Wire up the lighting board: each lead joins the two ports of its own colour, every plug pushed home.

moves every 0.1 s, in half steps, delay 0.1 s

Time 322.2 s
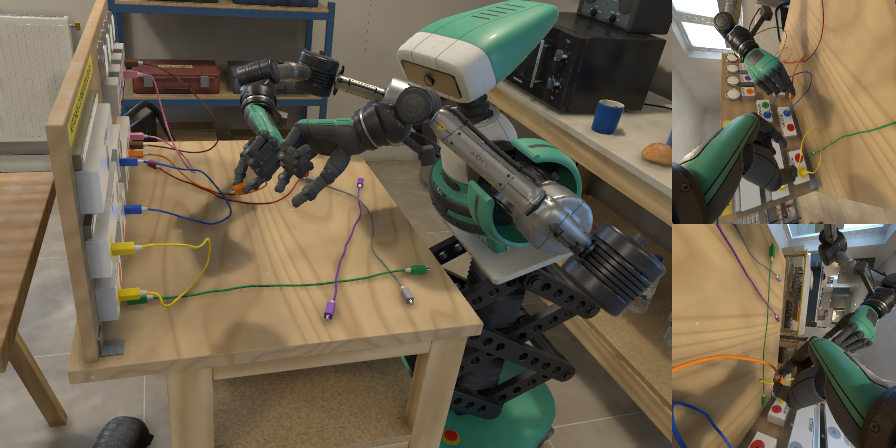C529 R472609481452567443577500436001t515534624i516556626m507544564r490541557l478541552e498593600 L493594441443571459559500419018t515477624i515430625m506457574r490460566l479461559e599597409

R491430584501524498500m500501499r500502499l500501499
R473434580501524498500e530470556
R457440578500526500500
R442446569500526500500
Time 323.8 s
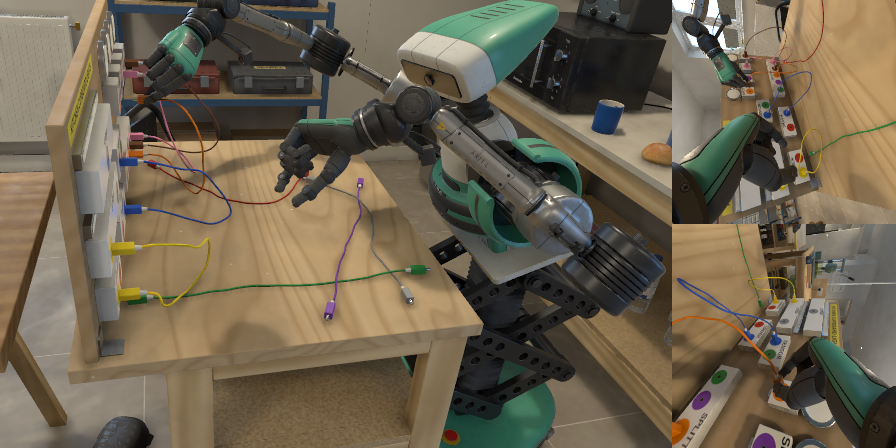C529 R425586508429567480526499404002t515534624i516556626m507545562r490543556l478542551e502581598 L493594441443571459559500419018t515477624i515430625m506457574r490460566l479461559e599597409

hold
hold
hold
R492500497501498498500
R485500493501496498500
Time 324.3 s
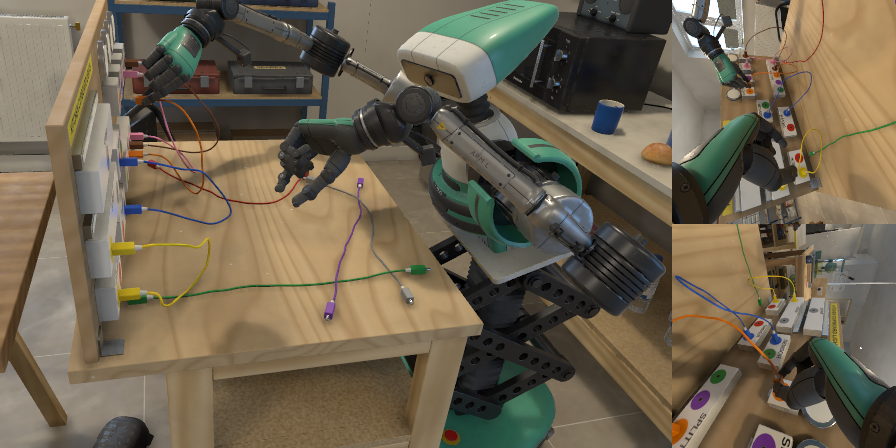C529 R424586508429567480526499404002t515534624i516556626m507545562r490543556l478542551e502581598 L493594441443571459559500419018t515477624i515430625m506457574r490460566l479461559e599597409

R483500492501496498500
R485500493
R487498497
R487498497
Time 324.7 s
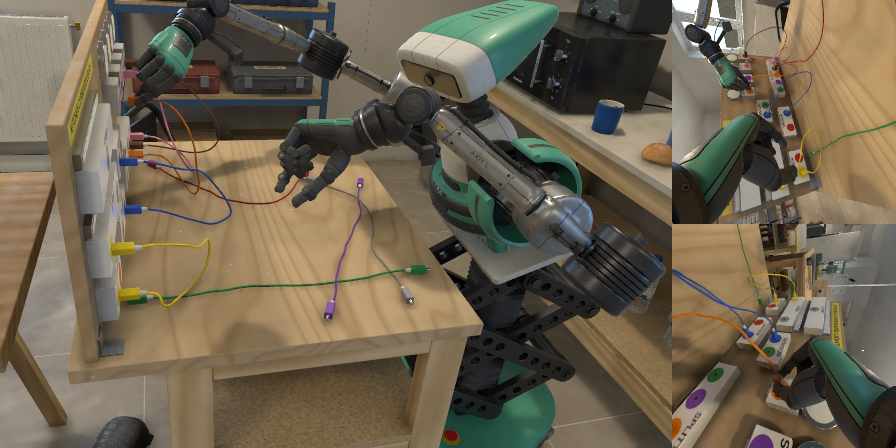C529 R421586506430568479529500404002t515534624i516556626m507545562r490543556l478542551e501582592 L493594441443571459559500419018t515477624i515430625m506457574r490460566l479461559e599597409

R487500500
R487502500
hold
R492502501
